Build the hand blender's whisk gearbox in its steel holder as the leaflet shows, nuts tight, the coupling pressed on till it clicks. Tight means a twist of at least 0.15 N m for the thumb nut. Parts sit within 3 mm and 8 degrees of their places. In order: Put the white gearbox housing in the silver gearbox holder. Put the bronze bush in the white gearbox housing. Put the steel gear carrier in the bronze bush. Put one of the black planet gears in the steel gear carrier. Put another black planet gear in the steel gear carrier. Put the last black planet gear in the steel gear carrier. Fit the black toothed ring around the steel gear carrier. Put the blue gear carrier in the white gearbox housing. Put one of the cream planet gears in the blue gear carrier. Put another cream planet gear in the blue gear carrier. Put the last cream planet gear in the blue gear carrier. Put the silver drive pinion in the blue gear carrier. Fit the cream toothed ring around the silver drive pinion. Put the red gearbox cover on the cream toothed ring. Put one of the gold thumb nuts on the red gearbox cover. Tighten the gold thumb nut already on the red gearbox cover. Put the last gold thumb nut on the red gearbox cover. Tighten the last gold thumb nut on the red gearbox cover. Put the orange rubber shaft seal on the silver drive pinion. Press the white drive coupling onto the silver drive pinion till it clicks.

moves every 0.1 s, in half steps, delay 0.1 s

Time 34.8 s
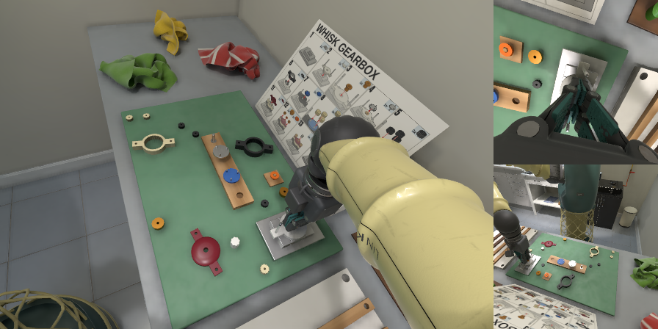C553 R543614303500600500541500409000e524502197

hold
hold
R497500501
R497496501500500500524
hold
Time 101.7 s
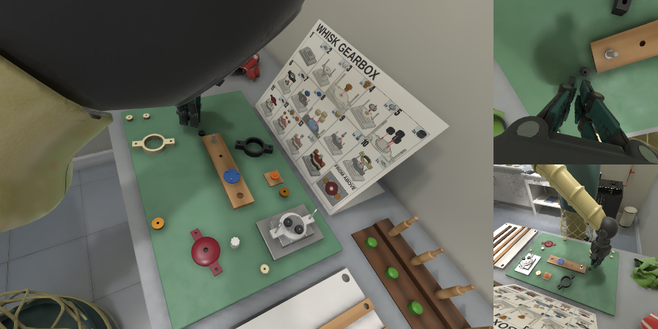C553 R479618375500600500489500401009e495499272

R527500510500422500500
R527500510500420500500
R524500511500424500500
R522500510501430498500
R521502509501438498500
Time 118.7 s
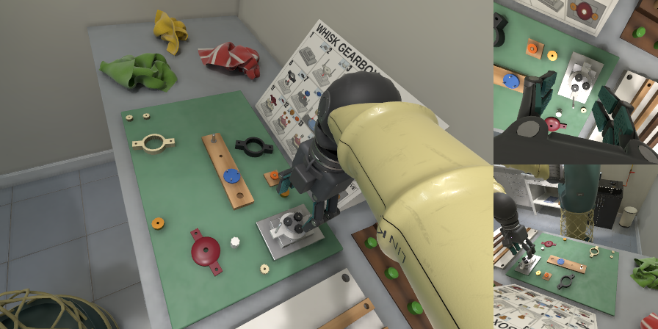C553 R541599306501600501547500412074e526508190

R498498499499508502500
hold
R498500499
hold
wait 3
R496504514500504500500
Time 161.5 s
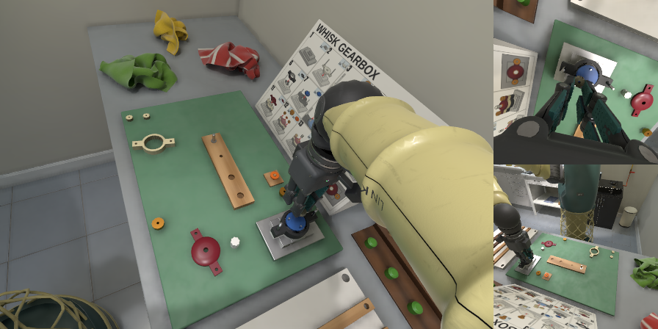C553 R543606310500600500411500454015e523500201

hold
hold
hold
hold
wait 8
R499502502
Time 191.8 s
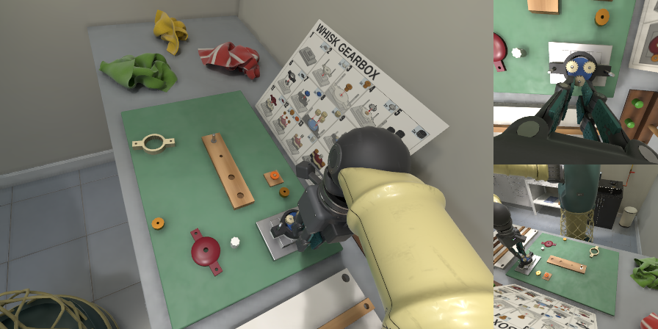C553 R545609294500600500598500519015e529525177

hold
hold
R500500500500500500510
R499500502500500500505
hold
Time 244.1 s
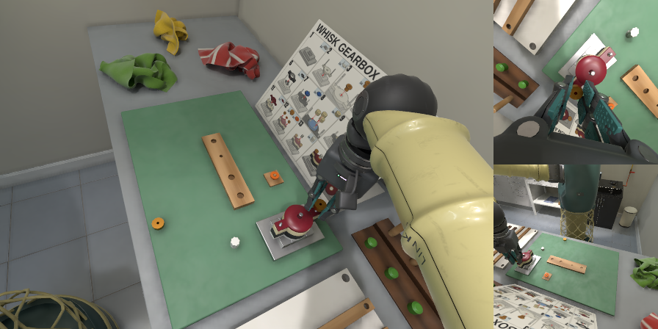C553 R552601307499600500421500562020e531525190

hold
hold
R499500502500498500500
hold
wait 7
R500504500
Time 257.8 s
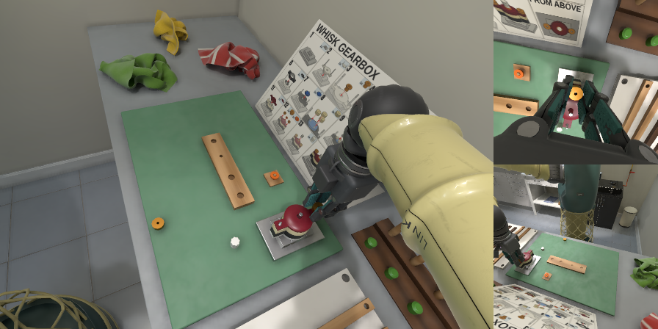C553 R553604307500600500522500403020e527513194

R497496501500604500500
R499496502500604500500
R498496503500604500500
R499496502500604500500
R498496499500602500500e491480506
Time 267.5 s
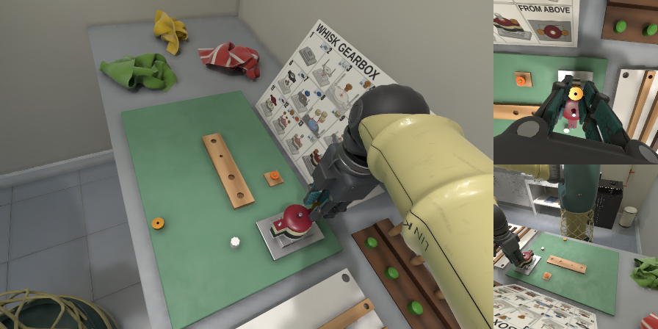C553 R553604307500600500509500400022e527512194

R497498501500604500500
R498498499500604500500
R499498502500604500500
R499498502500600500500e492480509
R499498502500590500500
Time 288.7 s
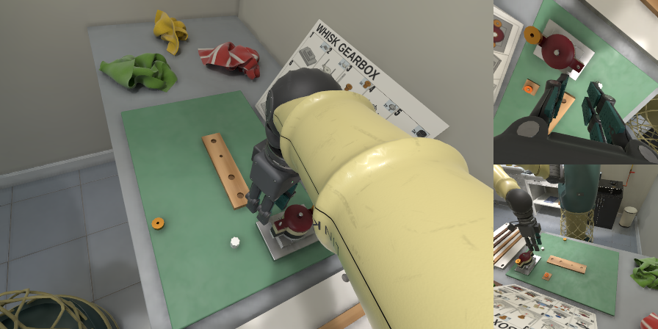C553 R522601304501600500427501432036e522499192

R403528494499474502500e503504514
R403528494499474502500
R401528495499474502500
R402528493500474500500
R406528494502474501500
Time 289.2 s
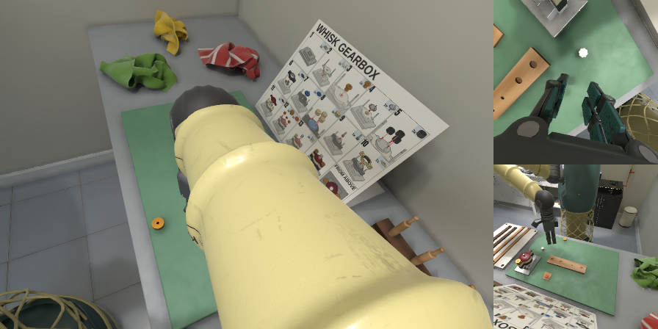C553 R495609302501600500446500416036e522498197

R415526495501478503500
R428520496499482502500
R442518498499484502500
R462518499500490500500e503510521
R482516498502496501500e503512509
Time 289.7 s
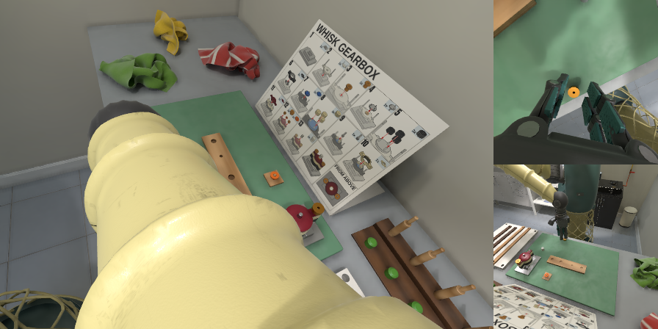C553 R474615300500600500464500407036e521497208

R496510499e502506504
Re502504501
hold
hold
hold
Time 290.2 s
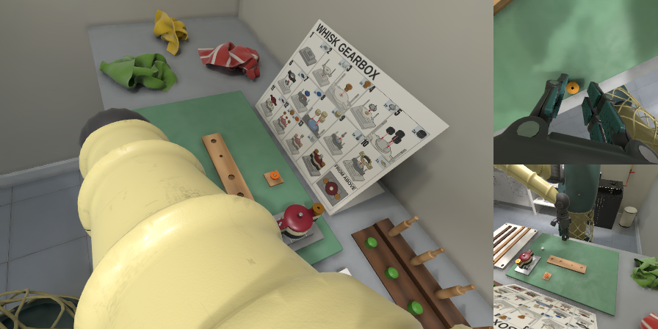C553 R471618300500600500466500406036e521498209

hold
R498498499
hold
hold
hold
R501504506498492499500
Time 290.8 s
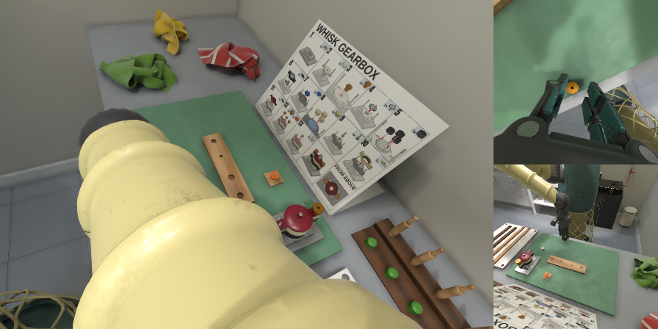C553 R471617300500600500466500406036e521498209

R501510510498488499500
R499518509500490500500
R499520504
R500518500500498500500
R500512500
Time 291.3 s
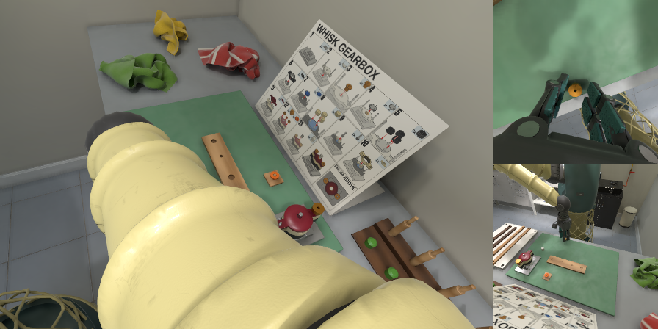C553 R472621302500600500472500404036e522500212

R500506500
R497502501
hold
hold
R500500500500500500490
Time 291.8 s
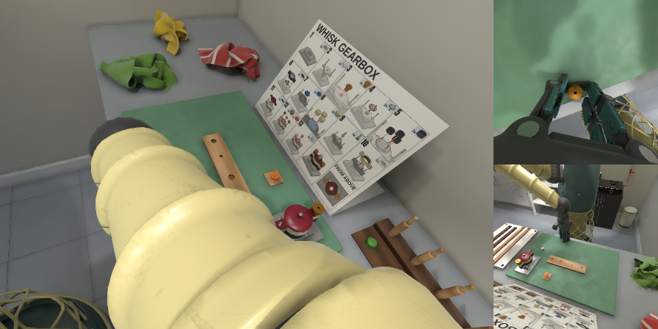C553 R471623302500600500473500404036e522501213

hold
hold
hold
R500498500500500500488
hold
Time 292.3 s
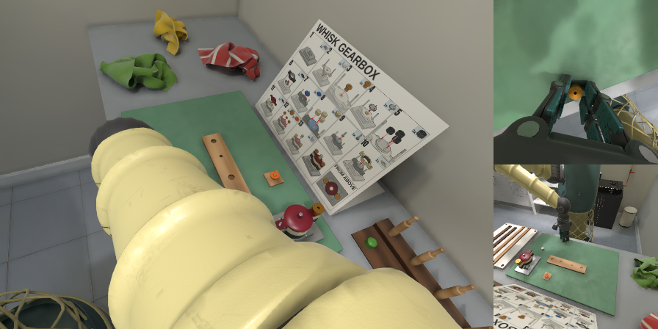C553 R472623302500600500473500404026e522501213

R500500500
hold
R500500500500500500493
R500500500500500500504
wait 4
R497480501
R500462500500496500500
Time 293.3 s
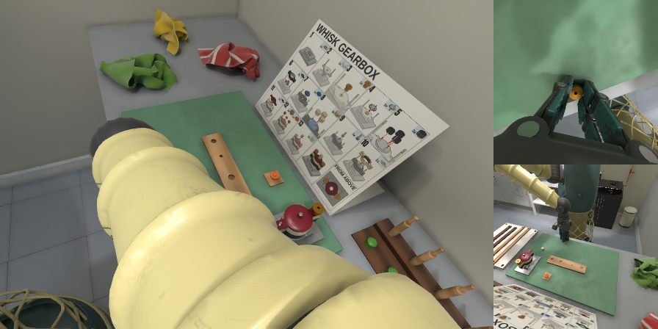C553 R472623302500600500473500404020e522501213

R510458499500476500500
R522466500500452500500
R532478499500434500500e509514465
R537486498498424499500e512522467
R538488496498420499500e511522469
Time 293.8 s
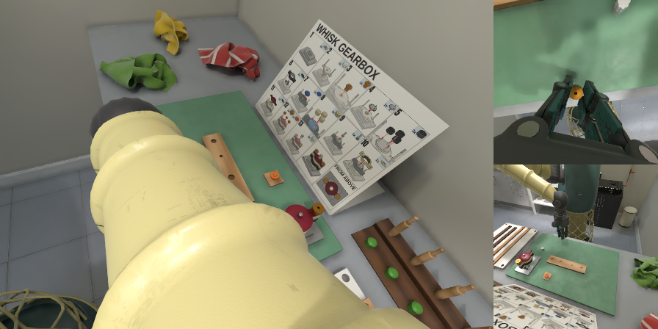C553 R476614301500600500506500400020e522500205

R539486499500418500500e509520468
R538488496500418500500e509520468
R538488496501416498500e508520469
R538488496501418498500e507518471
R537486498498418499500e506516476
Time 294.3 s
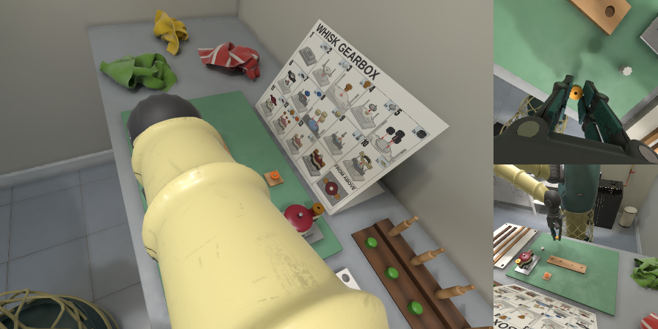C553 R487610301500600500575500434020e525506196

R539486499498418499500
R540488497500418500500
R538488496500418500500
R538486496501416498500
R537488498499418497500
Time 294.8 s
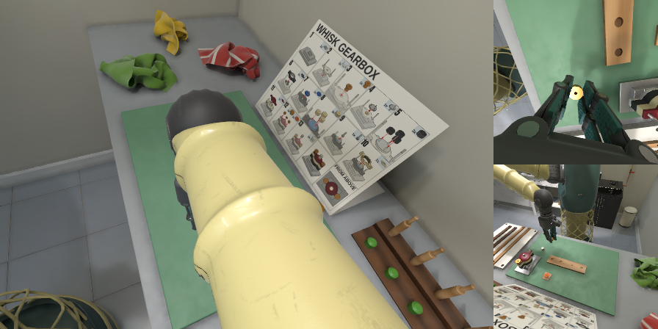C553 R498607300499600500600501506020e526510189

R537488498498418499500
R536486500500418500500e504520486
R537486498500418500500e505522482
R538488496498418499500
R540488497501418498500
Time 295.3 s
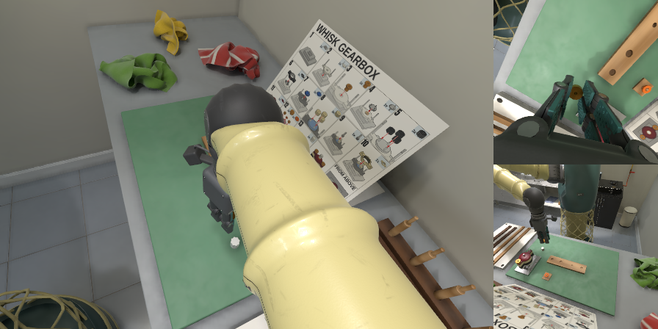C553 R509603299499600500565500576020e527515184

R537486498500416500500
R538486496498416499500
R539488499499418497500
R537490498501418498500
R537490495500418500500
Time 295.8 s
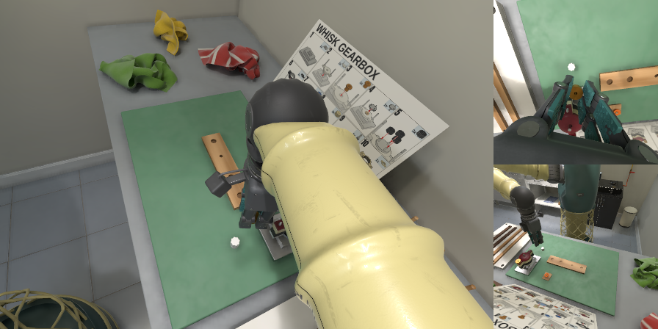C553 R520600299500600500492500600020e528518181

R537490498498420499500
R536492500498422499500e505516496
R532494499500430500500
R525500498501442498500
R520506499501456498500
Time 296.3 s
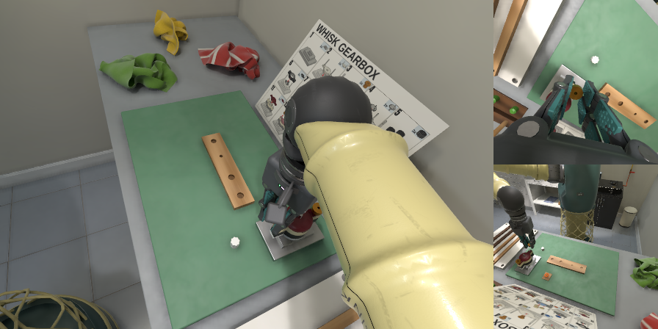C553 R530598298499600500426500568020e529521179

R512512500500472500500
R504516501500486500500
hold
R500502500
hold
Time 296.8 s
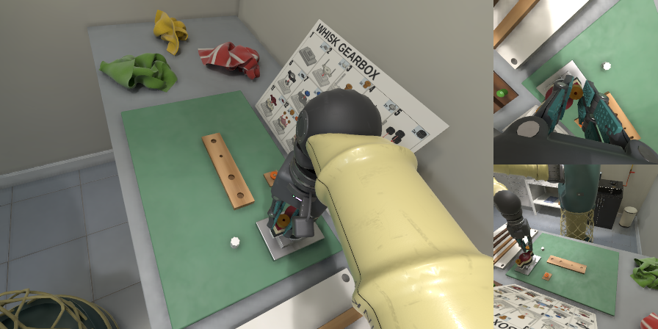C553 R533601298500600500412500548020e529523179

hold
hold
R497500501
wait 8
R498502503
R498506506
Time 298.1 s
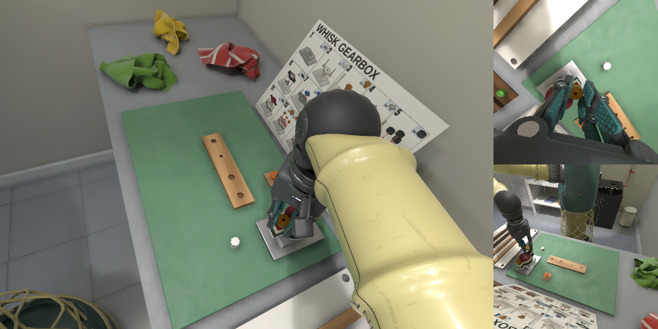C553 R533601298500600500412500548020e529523179

R499508504
R499506502
hold
hold
hold
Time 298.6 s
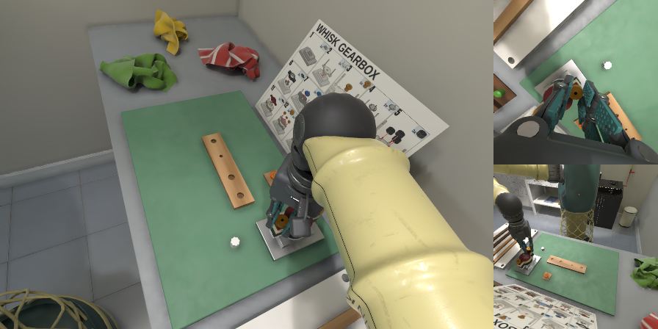C553 R533603299500600500412500548020e530524180

R499498502
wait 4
R499498502
hold
hold
R499502502
R499506502
hold
hold
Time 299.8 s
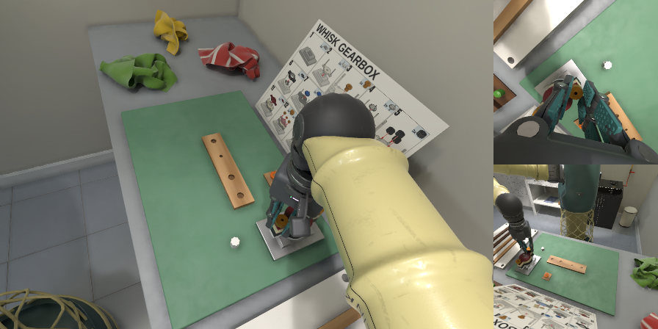C553 R533603299500600500412500548020e530524180

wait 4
R501500503500504500500
R501500503500530500500
R499500502500560500500
R499500502501584498500
R499500502500598500500
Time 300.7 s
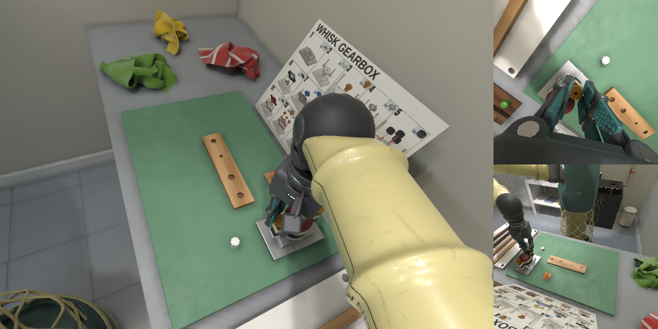C553 R533603299500600500426500567020e529523181

R500500500500602500500e499496502
R500500500500602500500
R500500500502600501500
R499500502500600500500
R499500502500602500500
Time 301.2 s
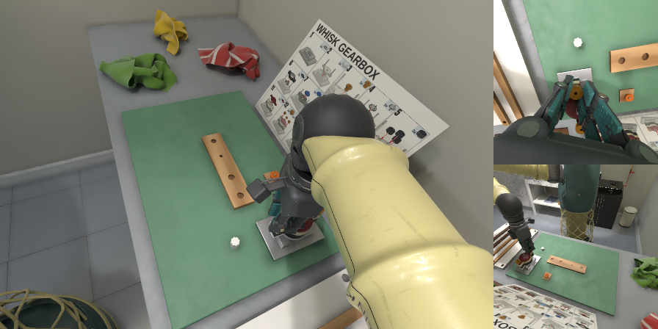C553 R533603299500600500512500599020e529520181

R499500502500602500500
R499500502502602501500
R501500503502600501500e497492501
R502500501502602501500
R501498503500602500500
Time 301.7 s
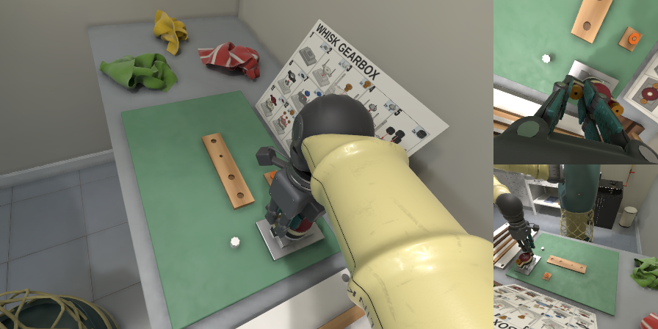C553 R533603299500600500589500546020e528516182

R499500504500602500500
R498500503501600498500
R500500500503600499500e497490498
R501500503502602501500
R501498503502602501500
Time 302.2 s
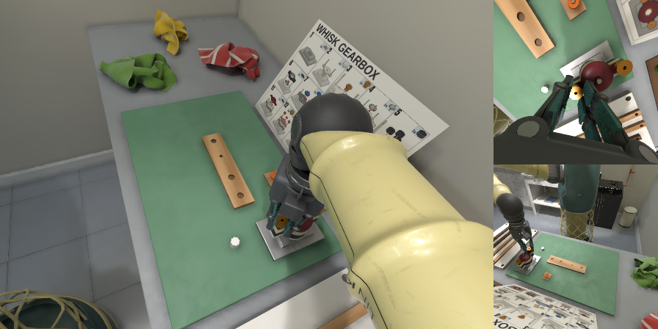C553 R533603299500600500588500453020e526512183

R499498504503600499500
R499498502503600499500
R499498502502602501500e495486504
R499498504502602501500
R499498504500602500500
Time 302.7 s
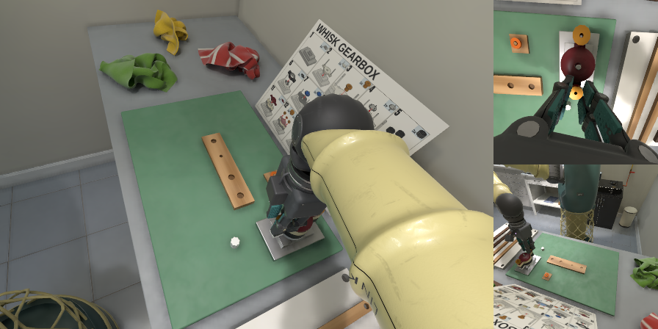C553 R533603299500600500510500400020e525507185

R499498502501602498500
R500498500503600499500
R501498503502600501500e492480509
R499498504500592500500
R499498502500578500500
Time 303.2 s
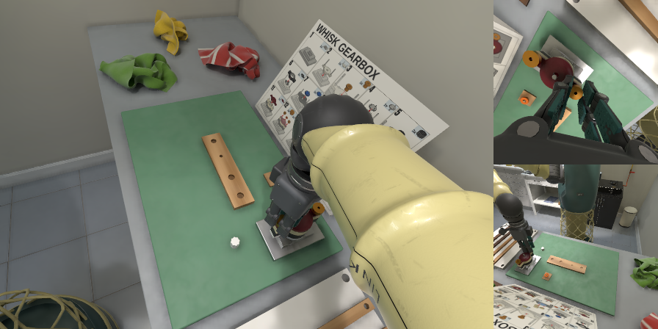C553 R533603299500600500423500436020e522501188

R499498502501548498500
R500498500502518501500
hold
R499498502500500500500
hold
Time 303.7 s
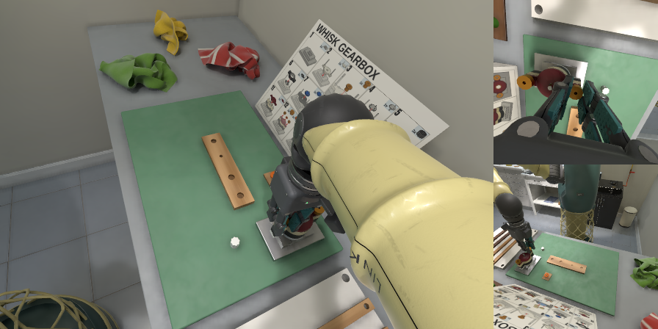C553 R533603299499600500405499470020e521498189

hold
hold
R500500500500500500510
R499500502500500500507
hold
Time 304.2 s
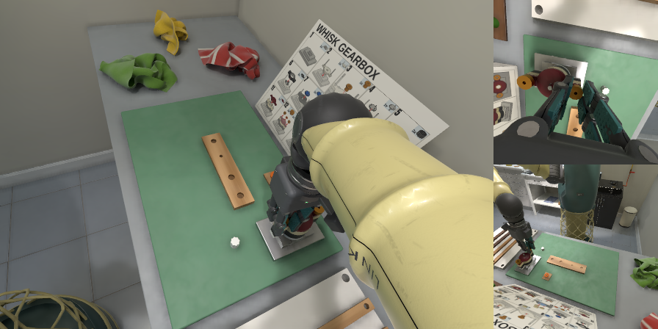C553 R533603299500600499405500470020e521497189

hold
hold
R498498499
R498498499500488500500
R498500499500460500500
R500500500500432500500
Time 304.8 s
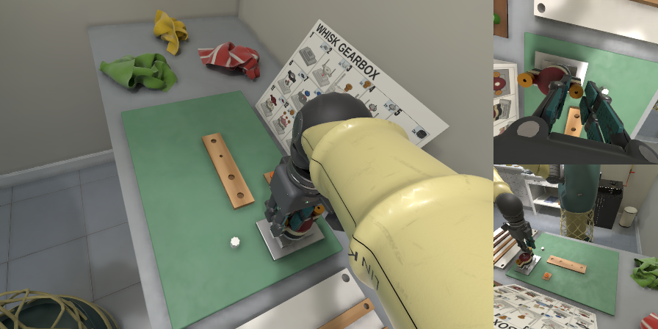C553 R533603299500600499407500462027e521497189

R500500500501410498500e513530484
R498500499500400500500
R500500500500398500500
R499500502500396500500
R497500501500396500500
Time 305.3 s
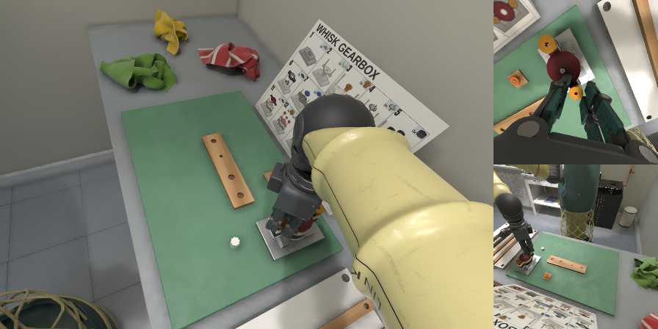C553 R533603299500600500472500404027e524504186

R499498502500398500500
R500500500500400500500
R500500500500400500500e508524491
R497500501501402498500
R497500501501402498500
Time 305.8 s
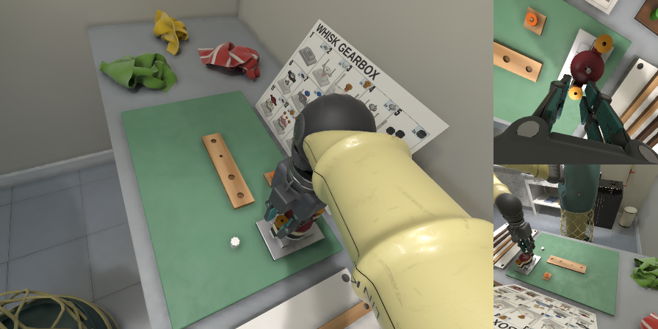C553 R533603299500600500564500423027e526510184

R499498502500400500500
R500500500498400499500
R500500500498402499500
R498498499500402500500e505520496
R497498501500400500500
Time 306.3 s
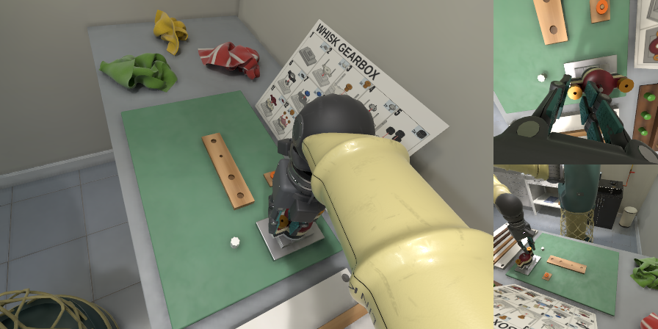C553 R533603299500600500600500507027e527514182

R499500502500400500500
R499500502500402500500
R498500499500402500500
R498500499498402499500
R500500500498400499500e505518496
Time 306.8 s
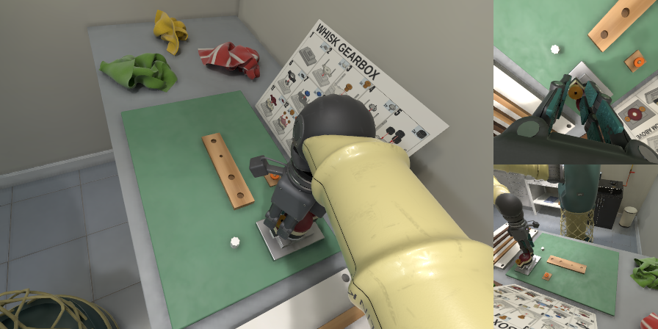C553 R533603299500600500552500585027e528518181

R499500502500400500500
R499500502500402500500
R499498502500402500500
R499498502500400500500
R498500499500400500500
